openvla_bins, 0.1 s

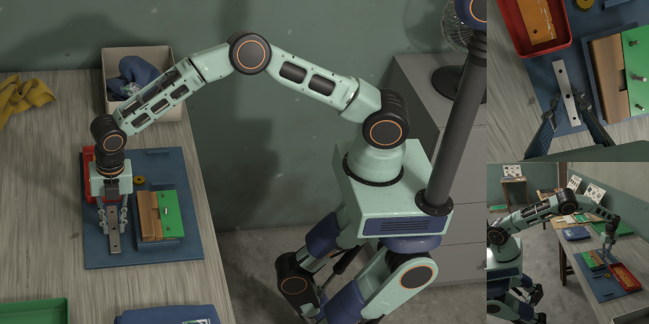R -314 151 1846, -7 76 65, 98 -7 19, 23. Base. Camera 1365, 8 -76 -65

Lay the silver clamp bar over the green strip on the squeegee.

128 124 125 128 128 128 28 128 128 128
